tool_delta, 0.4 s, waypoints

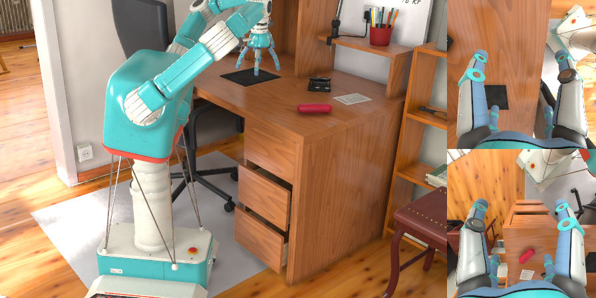R 125 531 1770, 0 100 0, 13 0 99, 126, tips 0 -73 123, 72 0 123, 0 72 123, -72 0 123. L 142 553 2164, 0 100 0, -13 0 -99, 126, tips 0 73 123, 73 0 123, 0 -73 123, -73 0 123. Camera 1548, 0 44 90, 100 0 0

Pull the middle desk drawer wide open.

R501501518496498503494t500505500i495500500m500495500r505500500 L500500500
